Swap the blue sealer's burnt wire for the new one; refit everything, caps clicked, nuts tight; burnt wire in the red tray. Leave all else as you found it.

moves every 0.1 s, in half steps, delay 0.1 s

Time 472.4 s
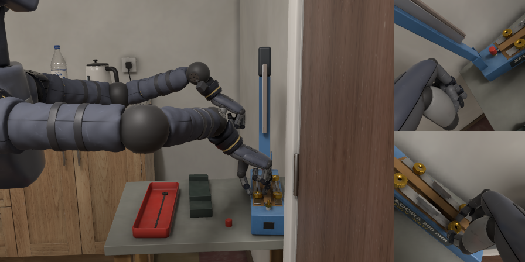C514 R534606531505600500600495504010t520530623i516567625m507545563r490543556l478542551e472545457 L525588605500600500401500512000t521456580i518453624m506457574r490460566l477462559e431561642

R500500500503424499500e491488458
R500500500503462499500
R500500500501488498500
hold
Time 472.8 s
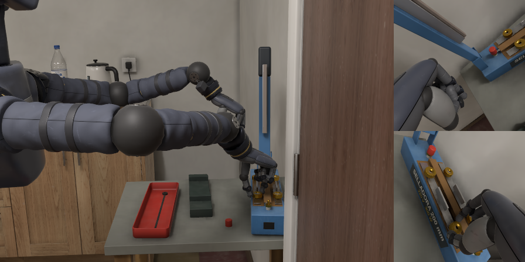C514 R534606531505600503584494554010t520530623i516566625m507545563r490543556l478542551e470544449 L525588605500600500401500512000t521456580i518453624m506457574r490460566l477462559e431560642

R501500498
hold
hold
Rt495496501i500497500m499499511r500497510l501497509
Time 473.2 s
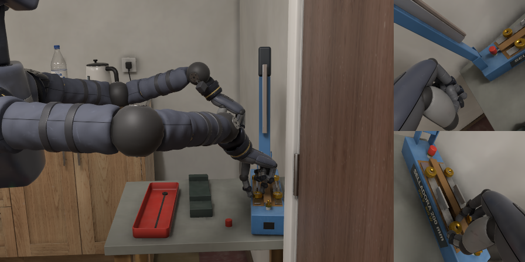C514 R534606531505600503584494554010t520530623i516566625m507545563r490543556l478542551e470544448 L525588605500600500401500512000t521456580i518453624m506457574r490460566l477462559e431560642

hold
Ri500496500
Rt499502500i500498499l500500502
Rt501512498i501490497m500500499r500501499l500500499
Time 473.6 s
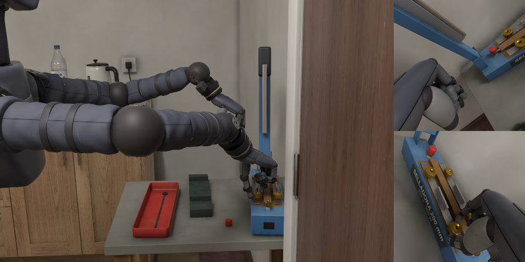C514 R534606531505600503584494554012t515526624i516564625m506543573r490540565l479539560e470544448 L525588605500600500401500512000t521456580i518453624m506457574r490460566l477462559e431560642

Rt502521494i503481493m500500497r500500497l501500497
Rt502522493i503478492
Rt502522492i503478491m500500497r500500497l501501497
Rm500500497r500500497
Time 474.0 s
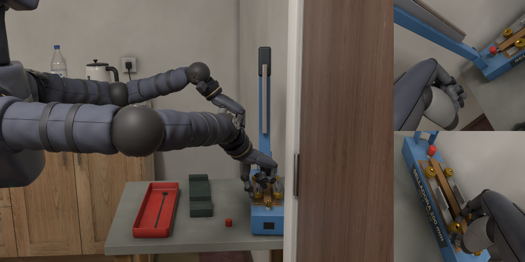C514 R534606531505600503584494554007t515531624i515562625m506544571r490540563l479539557e470544448 L525588605500600500401500512000t521456580i518453624m506457574r490460566l477462559e431560642

Rm500500497l500500498
R500500500500516500500m500500497r500500497l500500498e503508503
R500500500500552500500e505524518 Le500506500
R500500500500582500500m500500497r500501497l500501498
R501500498500596500500
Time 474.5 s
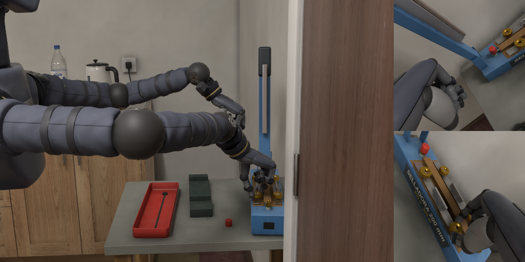C514 R534606531505600502592494539007t513531623i515562625m506544567r490540559l479540554e471547450 L525588605500600500401500512000t521456580i518453624m506457574r490460566l477462559e431561642

R501500498500600500500t508521493i504479492m500500497r500501498l500501498 L498500499
R500500496498600499500
R499500493497588501500
R496500489497552501500t508521493m500501499r500501499l500501499
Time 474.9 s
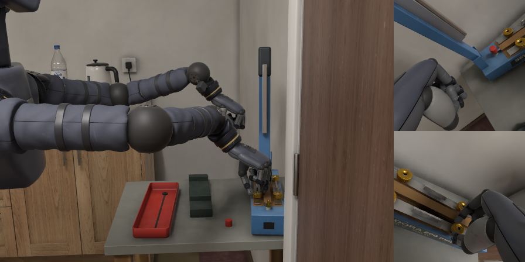C514 R535606532506600499595494468005t512532623i518560624m506544564r490541557l478541552e473548468 L525589605500600500401500512000t521456580i518453624m506457574r490460566l477462559e431561642

hold
Rt502515494r500501499
Rt499517494i501480492r499502499
Rt499516494i501481492r499501500
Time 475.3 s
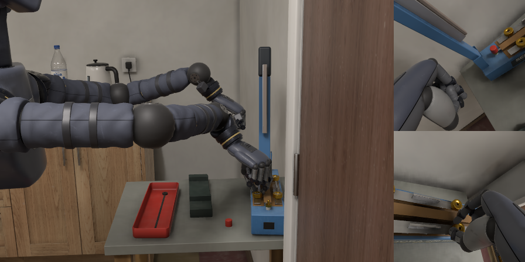C514 R535606533506600497585494448000t519536622i518559624m506545563r490542556l478542551e473548475 L525589605500600500401500512000t521456580i518453624m506457574r490460566l477462559e431561642

R493500486499502502500t498508497i500489496m500500503r500499502l501499502
Rt498496501i499503500m500499504r500498507l501497504
Rt498489502i498510501m500499509r500498505l501498507
Rt498489502i498510501r500499504
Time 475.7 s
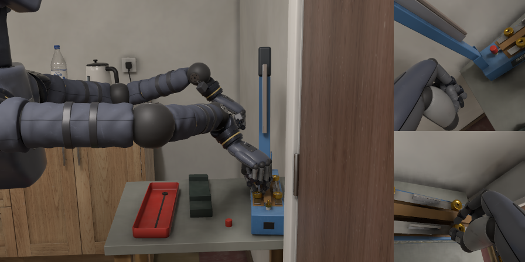C514 R535606533506600497585494448002t517535623i517560625m506544565r490541558l479541553e473548475 L525589605500600500401500512000t521456580i518453624m506457574r490460566l477462559e431561642

Rt497491501i498508501r500500502l500500504
Ri498504500m500500502r500500502
R500502504t499500500i499500500m500500502r500500502 L500502504
R500496504t500501500i500499500r500500502
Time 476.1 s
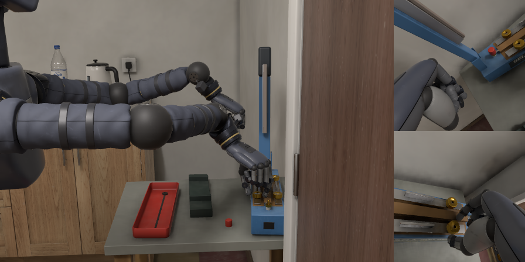C514 R534606530505600497584494447018t515524625i515570625m506543572r490540563l478539559e473548474 L525588604500600500401500512000t521456580i518453624m506457574r490460566l477462559e431561642

R499476502500498500500r500500502
R495462497500490500500r500500502
R476468489502468501500t500501500
R461482480501446503500e497492406 L501498498
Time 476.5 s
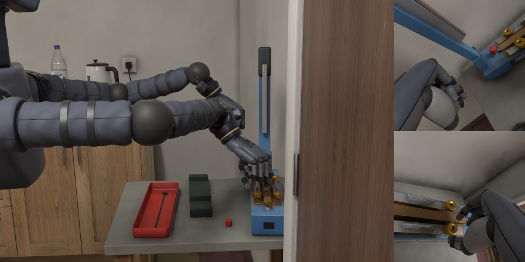C514 R534602531505600497586494450017t515525625i515569626m506543574r490540565l478539559e473545473 L525588605500600500401500512000t521456580i518453624m506457574r490460566l477462559e431561643

R454498475501434503500
R452510476501430503500 L500500496
R451518477501430503500
R454524481501432503500
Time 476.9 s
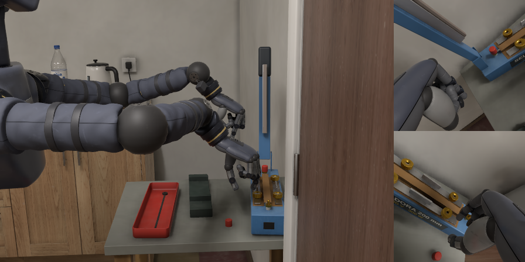C514 R524601526505600499600495494016t515525625i515569626m506543574r490540566l478539559e471544451 L525588605500600500401500512000t521456580i518453624m506457574r490460566l477462559e431561642

R459542483501442503500
R469556486501458503500
R485554493500478500500
R496540498500494500500
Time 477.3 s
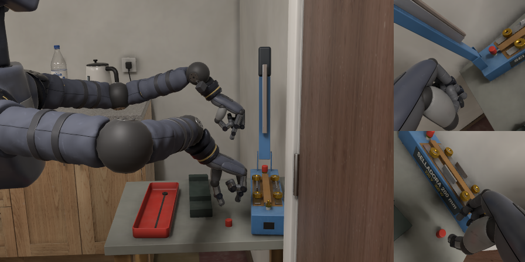C514 R515609523503600501593497537016t515525625i515569626m506543574r490540566l478539559e466548437 L524588605500600500401500512000t521456580i518453624m506457574r490460566l477462559e431561642

R500520500
hold
R500500500
hold
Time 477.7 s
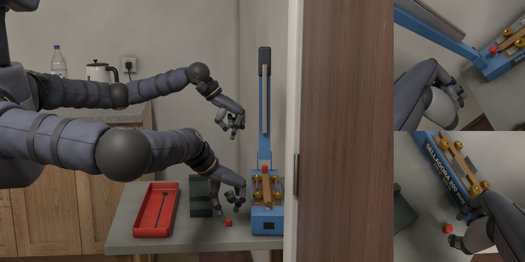C514 R515615522503600501592497540016t515525625i515569626m506543574r490540566l478539559e465551436 L525588605500600500401500512000t521456580i518453624m506457574r490460566l477462559e431561642

R502506501i500499500
R502520505
R501534507
R500534504
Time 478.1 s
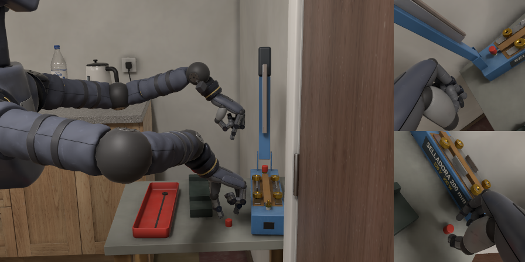C514 R515617523503600501592497539016t515525625i515569626m506543574r490540566l478539559e466552437 L525588605500600500401500512000t521456580i518453624m506457574r490460566l477462559e431561642

R500524500
R498512499
hold
hold
